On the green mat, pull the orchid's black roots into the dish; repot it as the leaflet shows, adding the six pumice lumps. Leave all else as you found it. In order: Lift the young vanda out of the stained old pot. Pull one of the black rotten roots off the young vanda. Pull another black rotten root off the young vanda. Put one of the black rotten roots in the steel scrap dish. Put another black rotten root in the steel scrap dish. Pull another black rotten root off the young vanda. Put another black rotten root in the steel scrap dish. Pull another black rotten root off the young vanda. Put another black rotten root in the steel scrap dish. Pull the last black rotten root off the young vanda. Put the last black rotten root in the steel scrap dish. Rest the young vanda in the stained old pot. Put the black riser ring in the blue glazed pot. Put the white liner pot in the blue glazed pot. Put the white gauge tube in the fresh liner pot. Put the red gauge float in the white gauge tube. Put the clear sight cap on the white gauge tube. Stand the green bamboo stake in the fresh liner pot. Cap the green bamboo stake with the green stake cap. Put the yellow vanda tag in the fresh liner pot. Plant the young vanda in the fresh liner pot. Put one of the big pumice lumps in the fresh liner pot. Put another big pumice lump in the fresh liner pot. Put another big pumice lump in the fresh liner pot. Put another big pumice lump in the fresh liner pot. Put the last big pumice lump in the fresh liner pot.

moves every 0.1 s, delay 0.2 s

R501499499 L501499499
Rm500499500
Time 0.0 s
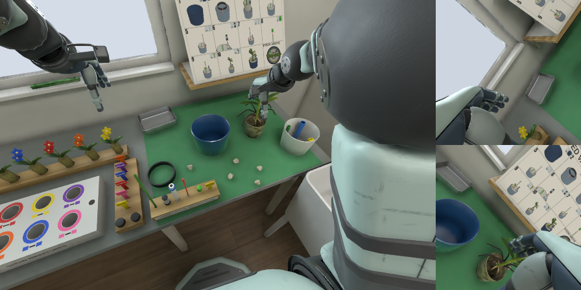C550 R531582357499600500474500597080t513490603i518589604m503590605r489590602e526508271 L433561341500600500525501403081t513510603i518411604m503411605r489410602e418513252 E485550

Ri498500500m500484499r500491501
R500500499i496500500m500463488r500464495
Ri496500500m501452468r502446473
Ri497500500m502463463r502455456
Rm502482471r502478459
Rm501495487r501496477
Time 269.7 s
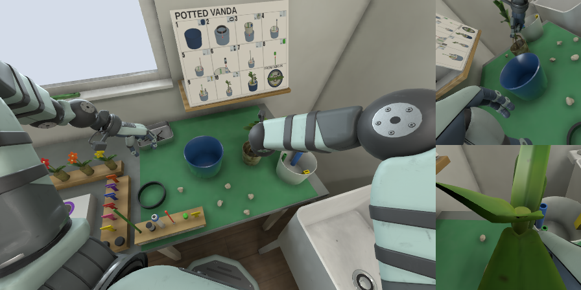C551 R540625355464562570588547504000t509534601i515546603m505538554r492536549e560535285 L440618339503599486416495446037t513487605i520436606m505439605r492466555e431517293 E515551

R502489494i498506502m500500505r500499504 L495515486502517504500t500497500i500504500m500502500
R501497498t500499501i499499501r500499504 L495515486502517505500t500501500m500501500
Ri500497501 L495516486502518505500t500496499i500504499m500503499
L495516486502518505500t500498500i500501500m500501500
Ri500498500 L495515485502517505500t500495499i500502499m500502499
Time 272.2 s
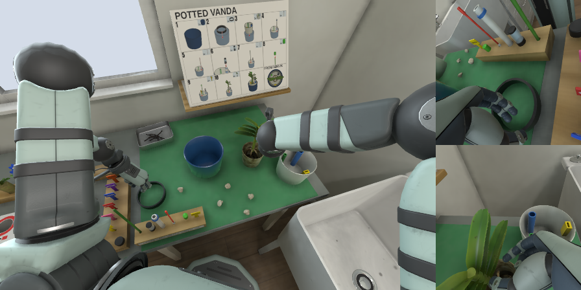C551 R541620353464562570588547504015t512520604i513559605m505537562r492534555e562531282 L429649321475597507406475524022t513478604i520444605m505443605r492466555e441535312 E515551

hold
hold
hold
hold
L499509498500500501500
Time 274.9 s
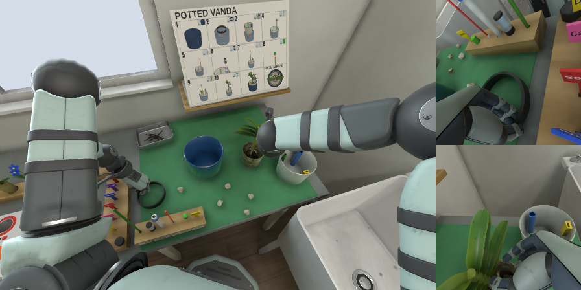C551 R541620353464562570588547504015t512520604i513559605m505537562r492534555e562531282 L427657321475597506407474524003t513470605i520455606m505453606r492466555e439542315 E515551

Lt502483494i498504497m500506497
L500495498t501485495i498505498m500506497r500500497
L501488498t501487495
L501483499i499506497r500500498
L501482499i499507497m499507497r500500498
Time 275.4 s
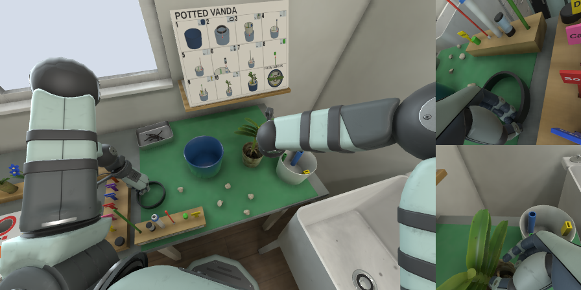C551 R541620353464562570588547504015t512520604i513559605m505537562r492534555e562531282 L427655321475597506407474524001t513467604i519454605m506453605r492466552e439540314 E515551

L501487499t501489496r500500498
L500494499
Lr500500498
hold
hold
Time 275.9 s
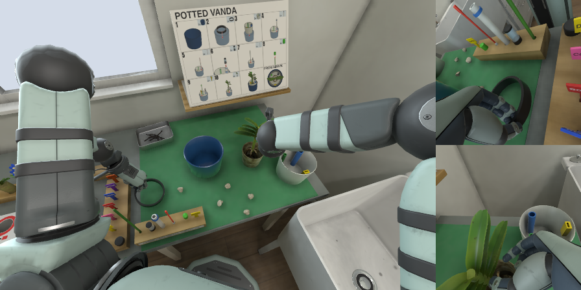C551 R541620353464562570588547504015t512520604i513559605m505537562r492534555e562531282 L427650321475597506407474524000t513466604i519454605m505454605r492466550e440536313 E515551

L509489497500495500500r500499498
L517480496500490500500
L522476495500486501500
L525476494499483501500
L526477495499482501500r500499499
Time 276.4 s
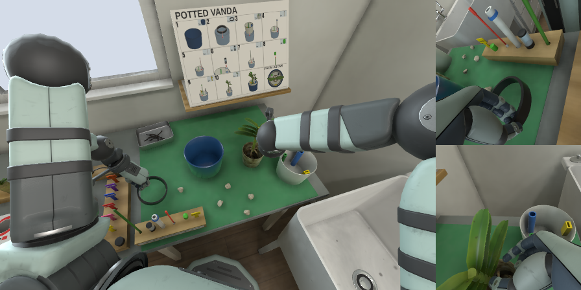C551 R541620353464562570588547504015t512520604i513559605m505537562r492534555e562531282 L433643320474596503404473512000t513466604i519454605m505454605r492465547e444529308 E515551

L526477495499482501500
L526477495499482500500
L526477495499482500500
L525477495499482501500
L525477495499482501500
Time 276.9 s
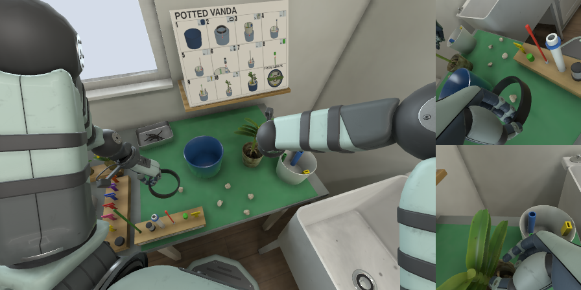C551 R541620353464562570588547504015t512520604i513559605m505537562r492534555e562531282 L447631318473596492406472479000t513466604i519454605m505454605r492464547e454516297 E515551

L525478496500481501500
L525480498500481501500
L523483501499482500500
L521486503499482500500e526497482
L520489507499481501500e527501485
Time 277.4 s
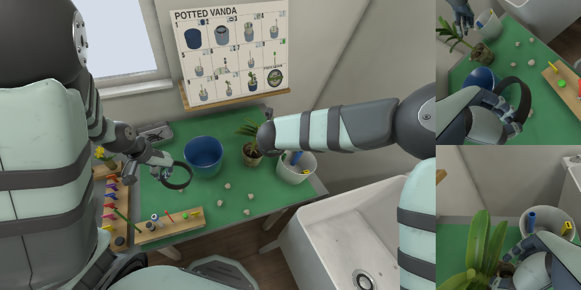C551 R541620353464562570588547504015t512520604i513559605m505537562r492534555e562531282 L461619317476596482420471448000t513466604i519454605m505454605r492464547e467509282 E515551

L520492509499481501500e517499487
L518495512499482501500e504497492
L517498514499482501500e497497496
L516500516500482501500e494498501
L515500518500481501500e494499504
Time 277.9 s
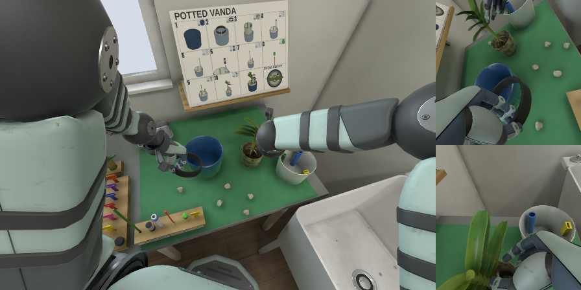C551 R541620353464562570588547504015t512520604i513559605m505537562r492534555e562531282 L471616322482595473443468425000t513466604i519454605m505454605r492464547e474508276 E515551

L515500518500481501500e494501507
L516501517500482501500e495503509
L516501517500482501500e502505509
L516501518500481501500e505507511
L516501518499481501500e503507512
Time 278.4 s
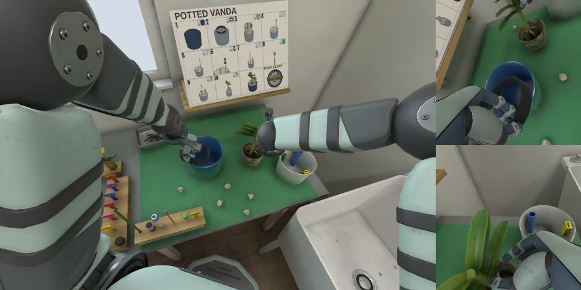C551 R541620353464562570588547504015t512520604i513559605m505537562r492534555e562531282 L481617332492594468472467410000t513466604i519454605m505454605r492464547e472509278 E515551

L515502517500483501500t500490497m499508496e505508513
L512507513500486501500e504509515
L509512508500490500500e501510517
L504509503e499507512
Le499503505
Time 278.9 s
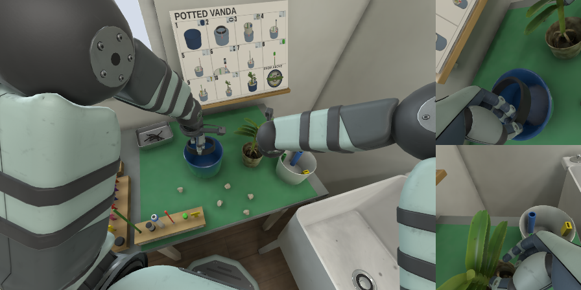C551 R541621353464562570588547504015t512520604i513559605m505537562r492534555e562531282 L489620340500594466500466406000t513467604i519454605m504454605r492464547e474513285 E515551

hold
hold
L500499499
hold
L500507500
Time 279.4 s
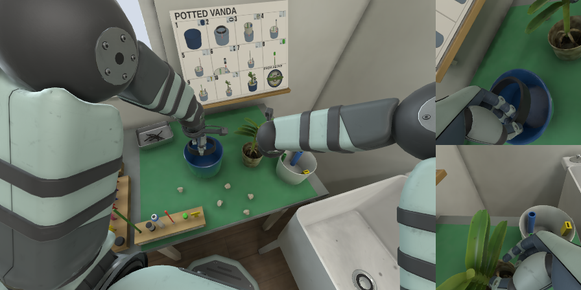C551 R541620353464562570588547504015t512520604i513559605m505537562r492534555e562531282 L489621341501594466500466406000t513467604i519454605m504454605r492464547e473513286 E515551

L501521500
L502533500500499501500
L502539501
L502540501
L501537500
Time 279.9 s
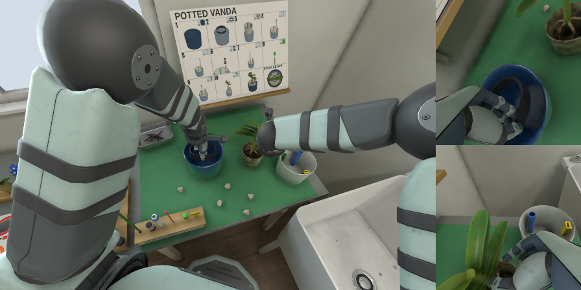C551 R541620353464562570588547504015t512520604i513559605m505537562r492534555e562531282 L490634341500594466501466406000t513467604i519454605m504454605r492464547e477521294 E515551

L500532499
L500527498
L500523498
L500519499e495516514
L500512499e491511512
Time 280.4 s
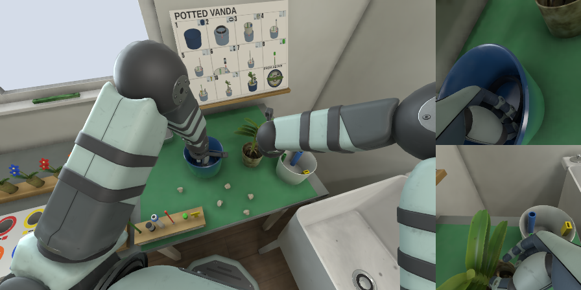C551 R541620353464562570588547504015t512520604i513559605m505537562r492534555e562531282 L490652341500594466501466406000t513468604i519454605m504455605r492464547e481533304 E515551

L500505499t500487495i499505498m501505497
hold
hold
hold
R505497489 L500499500t500494498i500503499m499503499
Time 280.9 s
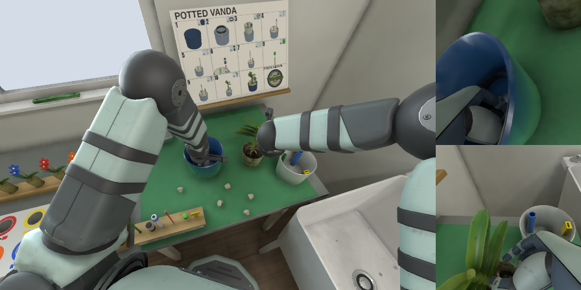C551 R541620353464562570588547504015t512520604i513559605m505537562r492534555e562531282 L490655341501594466501466406001t512468604i519455605m506455604r492464547e478535307 E515551

R511494479 L500499501t500501500i500501500m499500500
R512493475 Li500499500m500499500
R511494478 L500499499
R506496487 Lt500500499i500498500m500499500
R502499495 L500498499t500501500m500498500
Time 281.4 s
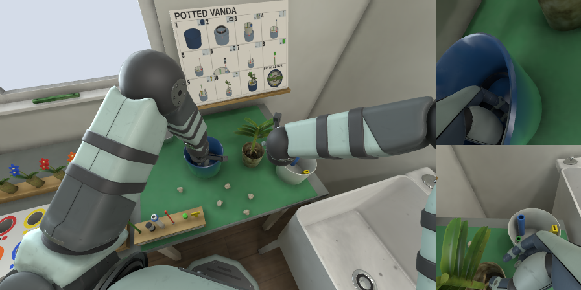C551 R546618344464562570588547504015t512520604i513559605m505537562r492534555e567526278 L490655341501594466501466406004t513470605i519454605m505454604r492464547e478535307 E515551

L499490499t500504500i500495500m500495500
L499479499t500504500m500496500
L500467500i500497500m500497500r500501502
L500459502i500498501m500498501r500502505
L499455504r500502507
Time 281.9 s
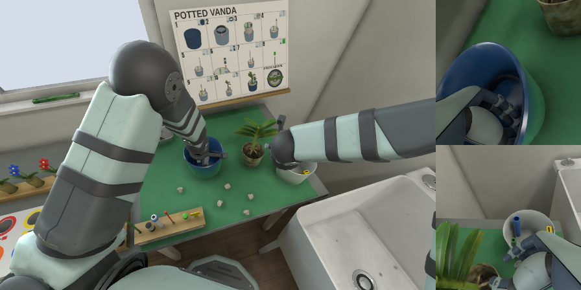C551 R546618343464562570588547504015t512520604i513559605m505537562r492534555e567525277 L490646341500594466501466406012t512474604i519449605m505449604r492464547e477529302 E515551

L499455504
L500461502m500499500r500500504
L500470501i501500500
L500483500r500500502
hold
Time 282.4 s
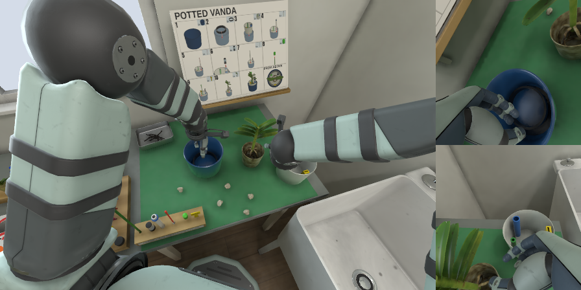C551 R546618343464562570588547504015t512520604i513559605m505537562r492534555e567525277 L490625344500594466501466406014t513474604i519448606m506448605r492466554e472516292 E515551

hold
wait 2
Rt500499500
Rt500496501i500504501m500500504
Rt500487502i500514502m499504519
Rt500478501i503521501m498523537
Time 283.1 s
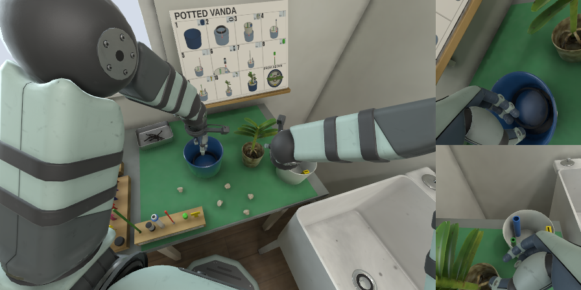C551 R546618343464562570588547504017t512519604i513560606m505537563r492534555e567525277 L490623344500594466501466406014t513474604i520448606m506447605r492466556e471515291 E515551

Rt501475498i506524498m499543538
Rt501481497i506517497m501545525
Ri505509498m501535508
hold
Rm501508499
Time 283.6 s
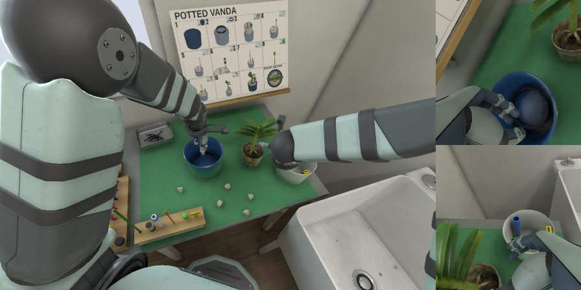C551 R546618343464562570588547504080t513491604i519588605m505582606r492534555e567525277 L490624344500594466501466406014t513474604i520448606m506447605r492466556e471515291 E515551

Ri500501500
hold
hold
R503500499501495498500t500507501i500497501m500496500
R507500498501489495500t500510501i500494501m500493500
R509500498502486493500t500513501i500492501m500490501
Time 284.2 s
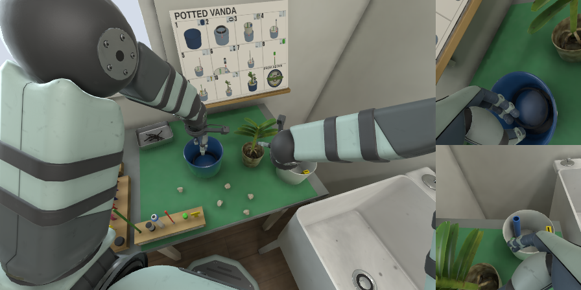C551 R546618343463562570588546505080t513490603i520588605m505590605r492534555e568525277 L490624344500594466501466406014t513474604i520448606m506447605r492466556e471515291 E515551

R510500498502484493500t499512500i500491500m500489500
R510501497502483493500t499512500m500489500
R511501497503483492500t500511500m500489500
R510501497503483492500t500511500i501497499m500489500
R509500498502483492500t500512500i500493499m500488500
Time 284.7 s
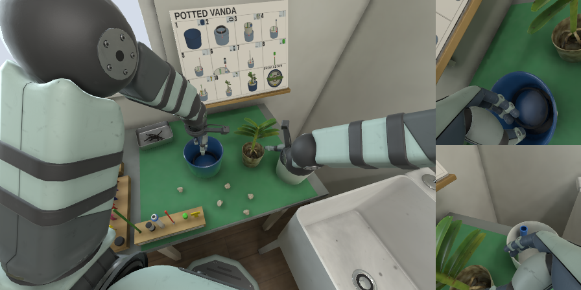C551 R551618342453565560588534532055t512508605i519575606m505575605r492534555e578525273 L490624344500594466501466406014t513474604i520448606m506447605r492466556e471515291 E515551

R509500498502483493500t500504500i500490500m500488500
R510500498502483493500t500503500i500490500m500495500
R510500497502483492500t500503500i500490500m500495500
R509500497503483492500t500504499i500498499m500497499
R508501498503483492500t502523493i499490498m499487496r500500499
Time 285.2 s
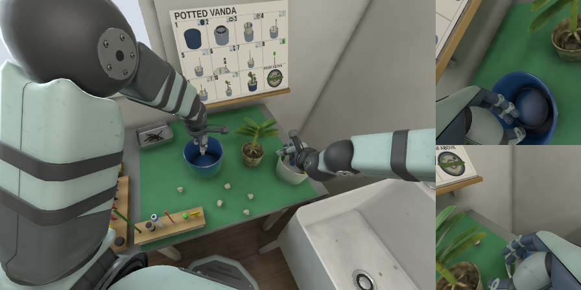C551 R557619341446570547578519560032t513518605i520565606m505560605r492534555e591528267 L490623344500594466501466406014t513474604i520448606m506447605r492466556e471515291 E515551

R509501498502483492500t500501500i500497500m500499500r500500501
R509500498502483492500t501506499i500496500m500497500r500499500
R509500498503483492500t499490503i501500501m501506502r500500501
R509500498503483493500m500503501
R509500498502483493500
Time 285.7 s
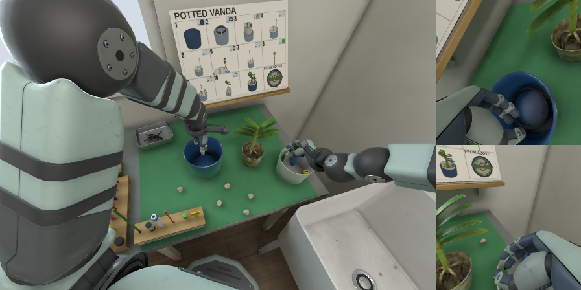C551 R562620340444576533557505582016t513528603i520558605m505554605r492534555e601531260 L490623344500594466501466406014t513474604i520448606m506447605r492466556e471515291 E515551

R508500498502483492500
R508500498502484492500
R508500498503484492500
R508500497503483492500
R508500497502483492500
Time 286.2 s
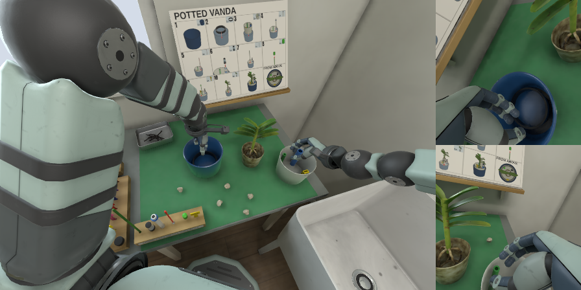C551 R568620339448583520528495596023t512522605i520558605m505557605r492534556e606534257 L490623344500594466501466406014t513474604i520448606m506447605r492466556e471515291 E515551

R509500498502484492500
R508500498502484493500
R508500498502483493500
R508500498503483492500
R508500498503484492500
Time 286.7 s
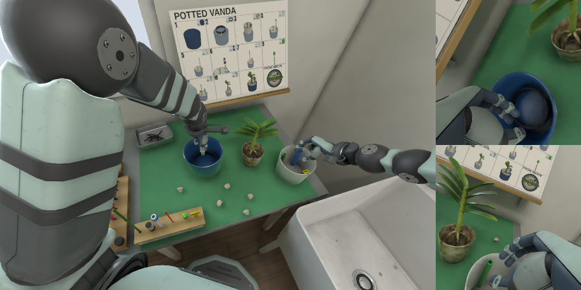C551 R573621337456589508496489599023t512522605i520558605m505557605r492534556e607535257 L490623344500594466501466406014t513474604i520448606m506447605r492466556e471515291 E515551

R508500497502484492500
R508500497502484492500
R508500498503484493500
R507500498502483493500
R507500497502483492500
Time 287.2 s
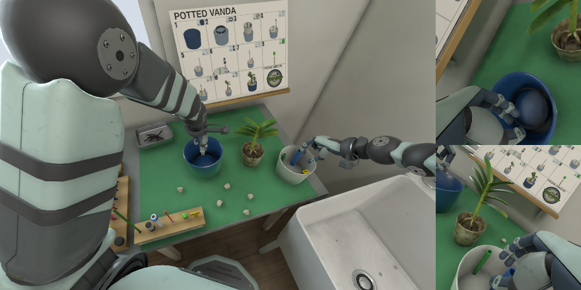C551 R579622336469595501463487592023t512522605i520558605m505557605r492534556e605535259 L490623344500594466501466406014t513474604i520448606m506447605r492466556e471515291 E515551

R508500497503484492500
R508499497503484492500
R507500497502484492500
R508500497502484492500
R508500497502484493500
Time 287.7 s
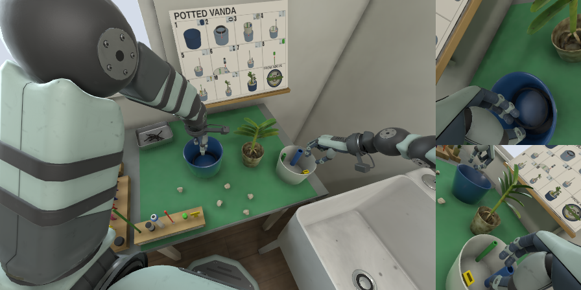C551 R584622335484599498434491575023t512522605i520558605m505557605r492534556e602535263 L489623344500594466501466406014t513474604i520448606m506447605r492466556e471515291 E515551

R508502497502483493500
R507506497502484493500
R504516498502489494500
R502524499501495497500
R500517499501498499500
